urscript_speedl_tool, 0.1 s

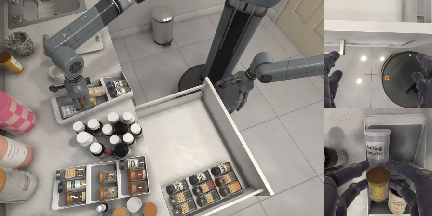R -377 769 392, -21 97 -10, -46 -1 89, 32, tips 22 -25 176, 22 26 175, -22 29 177, -22 -28 177. L 367 911 502, -32 94 -12, -35 0 94, 151, tips 22 88 176, 22 -88 176, -22 -88 176, -22 88 176. Camera 1755, 0 90 43, 100 0 0

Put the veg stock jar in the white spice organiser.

speedl(in_tool([0.000, 0.000, 0.000, 0.00, 0.00, 0.00]), a=5) # right
rq_move(195) # right
set_thumb([0.000, -0.034, 0.005]) # right
set_index([0.000, 0.033, 0.005]) # right
set_middle([0.000, 0.025, 0.005]) # right
set_ring([0.000, -0.021, 0.000]) # right
speedl(in_tool([0.000, 0.000, 0.000, 0.00, 0.00, 0.00]), a=5) # left
rq_move(0) # left
set_thumb([0.000, 0.000, 0.000]) # left
set_index([0.000, 0.000, 0.000]) # left
set_middle([0.000, 0.000, 0.000]) # left
set_ring([0.000, 0.000, 0.000]) # left
